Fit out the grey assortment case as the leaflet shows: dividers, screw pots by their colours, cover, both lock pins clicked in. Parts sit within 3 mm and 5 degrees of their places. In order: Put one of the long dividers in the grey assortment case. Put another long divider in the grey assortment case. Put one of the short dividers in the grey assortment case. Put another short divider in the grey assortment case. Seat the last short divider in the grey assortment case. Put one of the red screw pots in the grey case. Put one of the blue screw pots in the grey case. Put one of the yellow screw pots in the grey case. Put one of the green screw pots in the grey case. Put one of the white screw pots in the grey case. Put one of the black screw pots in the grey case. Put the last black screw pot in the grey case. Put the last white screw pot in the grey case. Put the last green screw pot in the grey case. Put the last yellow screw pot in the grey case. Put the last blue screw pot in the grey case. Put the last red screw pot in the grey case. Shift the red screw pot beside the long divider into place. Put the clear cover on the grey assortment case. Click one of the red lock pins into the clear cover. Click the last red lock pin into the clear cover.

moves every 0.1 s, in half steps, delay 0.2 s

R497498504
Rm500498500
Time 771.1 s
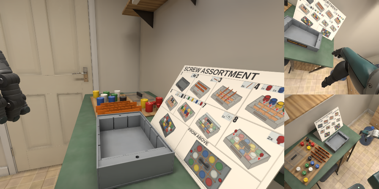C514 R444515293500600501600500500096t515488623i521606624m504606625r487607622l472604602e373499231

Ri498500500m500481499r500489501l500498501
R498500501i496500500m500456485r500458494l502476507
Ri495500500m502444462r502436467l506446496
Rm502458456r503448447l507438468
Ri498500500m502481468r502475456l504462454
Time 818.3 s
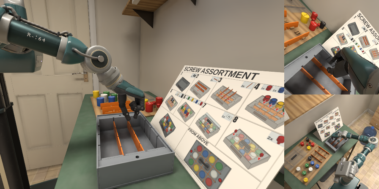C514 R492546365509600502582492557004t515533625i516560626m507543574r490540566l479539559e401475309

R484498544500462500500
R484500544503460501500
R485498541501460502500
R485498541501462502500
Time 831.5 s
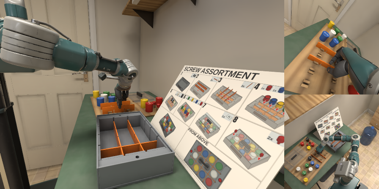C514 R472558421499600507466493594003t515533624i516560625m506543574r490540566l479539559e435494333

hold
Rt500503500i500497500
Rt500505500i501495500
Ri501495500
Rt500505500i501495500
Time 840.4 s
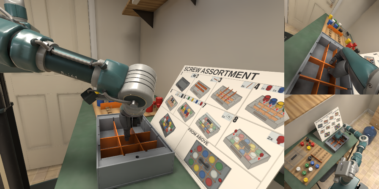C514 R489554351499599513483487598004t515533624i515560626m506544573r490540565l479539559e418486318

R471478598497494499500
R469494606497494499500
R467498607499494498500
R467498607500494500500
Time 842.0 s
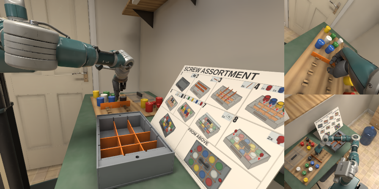C514 R466547433499600507467493594004t515533624i515560626m507543574r490540566l478539559e439494337

hold
R496500502
hold
R496500502
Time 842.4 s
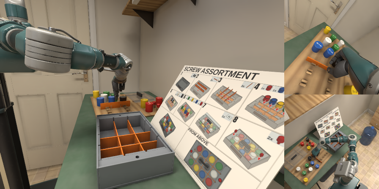C514 R465550438499600507466493594004t515533624i515560626m507543574r490540566l478539559e440496340

R496510502
R494522501
R494532501
R496534500
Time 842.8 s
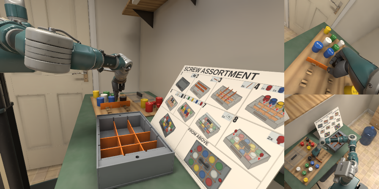C514 R464551438499600507466493594004t515533624i515560626m507543574r490540566l478539559e440497340

R498532501
R498528501
hold
R496506500
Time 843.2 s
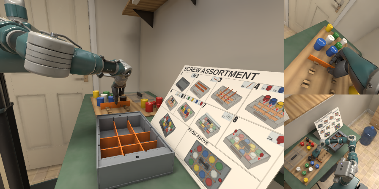C514 R464558438499600507466493594004t515533624i515560626m507543574r490540566l478539559e440499341

hold
hold
Rt500504500i501494500
hold
Rt500504500i501493499
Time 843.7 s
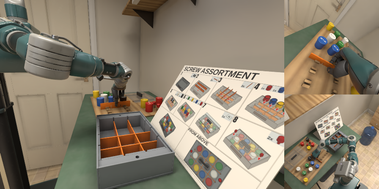C514 R464560438499600507466493594004t515534624i515560626m507543574r490540566l478539559e440499341

Rt500504500i501494499
R498484501t500504500
R498458501t500504500i500499500
R500430496t500503499i500496499
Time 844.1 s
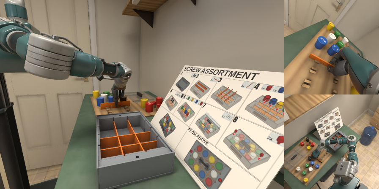C514 R464560438499600507466493594000t515538624i516554626m506543574r490540566l478539559e440499341

R502412486500502500500t501507497i501492497m500500498r500500498l501500498
R509420460t501507497i502489496m500500497r500500497
R516448427501504497500t501509497i502489496m500500497l501501497e467464452
R523476401501504497500i502491497m500500497r500500497
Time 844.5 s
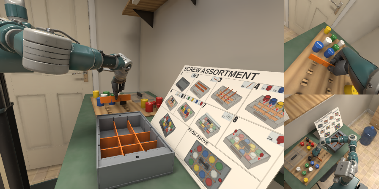C514 R465545436499600507467493594000t515539624i516553626m507543573r490540565l479539558e438494337

R526490392501504497500m500500497r500500497l501500498
R526498392500504500500i501491497m500500497l500500498
R525498395500504500500m500500497r500500497l500500498
R525500395499504498500
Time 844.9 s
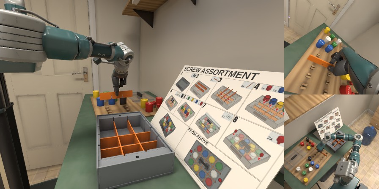C514 R470540415502600508469493595000t515539624i517553626m507543569r490540561l479540556e428488325

R527498394499504498500m500500497r500501497l500501498
R526498392499506498500
R526498392501506497500
R524500393m500501498r500501498l500501498
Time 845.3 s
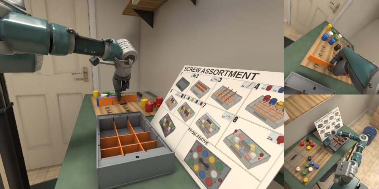C514 R477540393503600508472493596000t515539624i516552626m507544566r490541558l478541553e419485318

R527502394499504498500
R524506407499504498500
R517512428499504498500m500501499r500502499
R509512455
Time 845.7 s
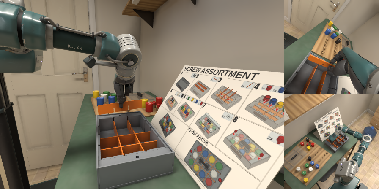C514 R483541371505600509475493597000t515539624i516552626m507544563r490541556l478542551e414482315

hold
hold
hold
hold
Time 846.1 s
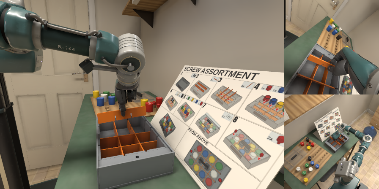C514 R485543363505600508476493597000t515539624i516552626m507545563r490543556l478542551e414482315

R498500501504506500500
R497502504509512500500
R496504502507510501500
R497506504
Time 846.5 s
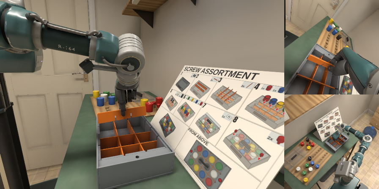C514 R485543363505599510479491597000t515539624i516552626m507545563r490543556l478542551e413482314

R499508503
R497510504
R495510503500502500500
R492508502
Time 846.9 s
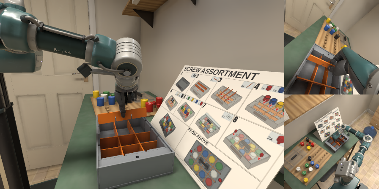C514 R485545363505599512482489598000t515539624i516552626m507545563r490543556l478542551e413482314

R493506499499504498500
R494504501
R495504503
R496504502501498502500
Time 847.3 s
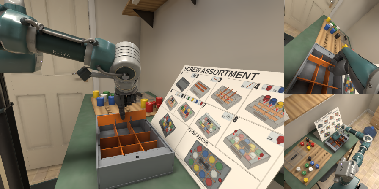C514 R485547363506599512484489598000t515539624i516552626m507545563r490543556l478542551e412482314

R498506501
R499506503499498503500
R500504504499496503500
R500502504
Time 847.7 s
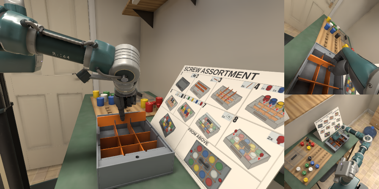C514 R484548363505599512483489598000t515539624i516552626m507545563r490543556l478542551e413482314

R501504502497500504500
R500506500496502506500
hold
hold
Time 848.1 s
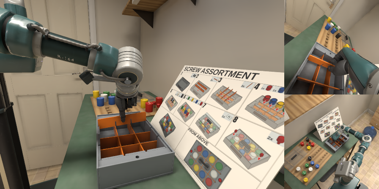C514 R485549364502599511482489598000t515539624i516552626m507545563r490543556l478542551e415484315

R498498501500500500500
hold
hold
R496514502
R496528502501500502500
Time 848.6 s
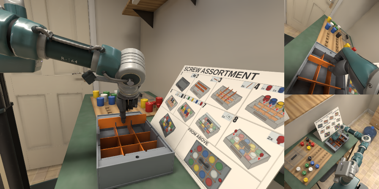C514 R485550364500599511483489598000t515539624i516552626m507545563r490543556l478542551e416484316

R498538501
R499538503
R498536501
R496534500498500501500
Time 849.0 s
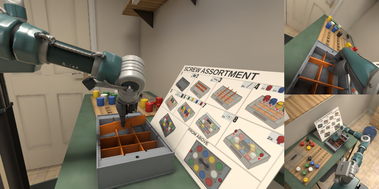C514 R485555364500599512483489598000t515539624i516552626m507545563r490543556l478542551e417486317

R496524500t503509498
hold
Rt502509497
hold
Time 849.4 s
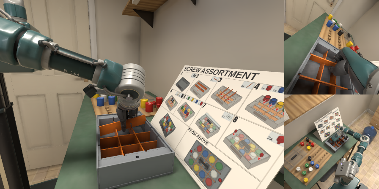C514 R485558364500599511483489598000t514539624i516552626m507545562r490543555l478542551e418487317

Rt501507498i501493498
Rt500502499i500498499
Rt500499500i500501500
Rt500499500
R497516499t501499500i500503500
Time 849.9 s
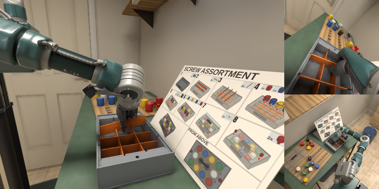C514 R485559364501599512483489598000t514538624i517552626m507545562r490543555l478542551e418487317

Rt500498500i499505500
Rt501495500i499510500m500500502r500499502l500499501
Rt501495500i498514500m500499505r500499505
Rt501497500i499511500m500498511r500497509l501498505
Rt500501500i500502500m500497511l501499504
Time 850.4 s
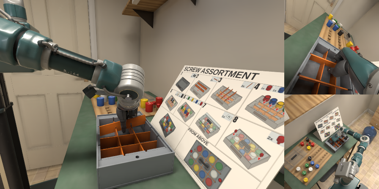C514 R485559364501599512483489598004t515533625i516559626m507545562r490543556l478541551e418487317

R498514501t500501500m499500514r500497509l501499506
R496502502t500501500i500496499m499501513r499499508
R497486504m499502513r499500508l500499504
R498472505m499503512r500501502l500500502
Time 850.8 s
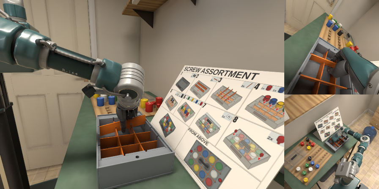C514 R485557363501599512483489598004t515533625i516561626m506542571r490539567l479540558e418486317

R498458505r500500499l500500501
R496450502m500501499
R498452501m500499494r500500498
R512468505497498499500m501499493r500500498
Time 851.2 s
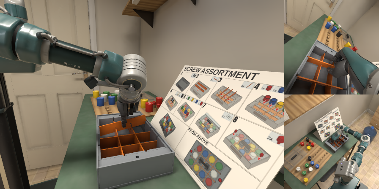C514 R485550364499599511483489598005t515533625i516560625m506545581r490539569l479539560e416485316

R530484510497496499500
R541496515497494499500e544516529
R544498516496494497500r500501499
R541500515494492496500
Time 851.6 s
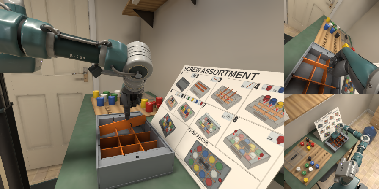C514 R491546365499600510481490598004t515533625i516560625m507544575r490539567l479539560e421486319

R535506511
R522518507497496499500
R506530504
R497524499
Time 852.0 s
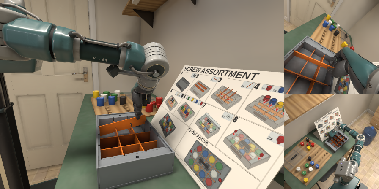C514 R499548368500600507477493597004t515533625i516560625m507544575r490540566l479539560e428489325

hold
hold
hold
hold
Rt500504500i500498500
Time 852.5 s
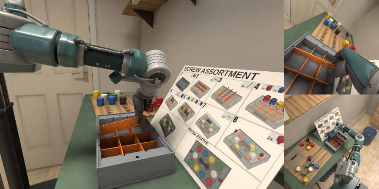C514 R499551367500600507477494597004t515533625i516560625m507544575r490540566l479539560e429490326

Rt500506500i501496500
hold
Rt500506500i501496500
Rt500505500i499500500
R496500502t500503499i500497499r500500499
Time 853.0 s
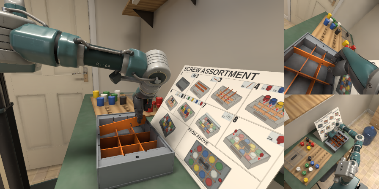C514 R499551367500600507477494597000t515538625i516558626m507544575r490540566l479539560e429490326

Rt501506497i501493497m500500497r500500497l500500498
R496506502t501509496i502488496l501500497
R496510502i502490496m500500497r500500497
R496510500i502490497m500500497r500500497l501501498
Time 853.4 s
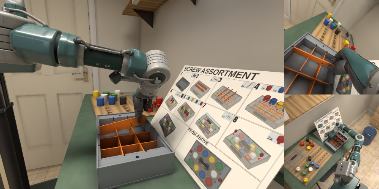C514 R499551367500600507477494597000t515542624i516556625m507544573r490540565l478539558e429490326

Rt501509497m500500497r500500497l501500498
Ri501491497m500500497r500500497l500500498
Rm500500497r500500497l500500498
Rt501506498i501493498
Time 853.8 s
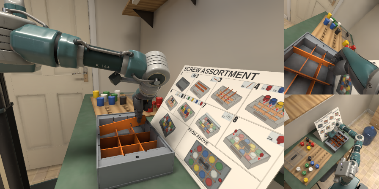C514 R499552368501600507477493597000t515542624i517555625m507544569r490540561l479540555e429491326

Rt501502499i501498499m500500501r500500501l501500500
Rt500499500i500501500l501500501
Rt500499500i500501500
Rt500498500i500502500l500500501
Rt500497500i500502500
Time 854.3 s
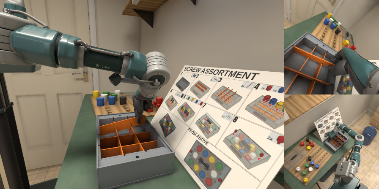C514 R499553367500600507477493597000t515541624i516557625m507544569r490540561l479540555e429491326

Rt500497500i500503500
Ri500502500
R496496502t500496500m500500502r500500502l500500502
R497492504i499500500r500500503l500499502
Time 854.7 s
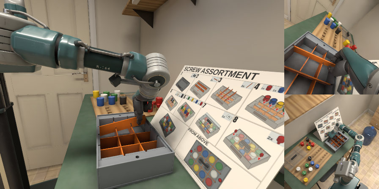C514 R498553367500600507477494597000t515538624i516559625m507544569r490540561l479540555e429491326

R497488504i499500500m500500502r500501503l500499503
Rt500498501m500500502r500500502l500500502
Rm499500502r500500502l500500502
Ri500501500m499500502
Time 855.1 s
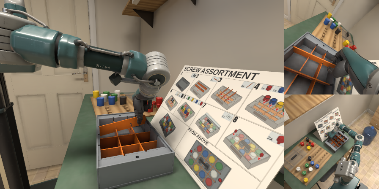C514 R499552368500600507477494597002t515535624i516560625m507544571r490540564l478539558e429490326

R497498504m500500502
Rt500503500i500498500
R496498502t500506500i500496500
hold
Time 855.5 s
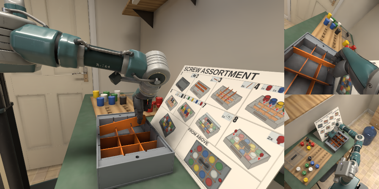C514 R499551368500600507477494597003t515534625i516560625m506544574r490540566l478539559e429491326

Rt500506500i500496500
Rt500505499i500496500
Ri500496500
Ri500498499
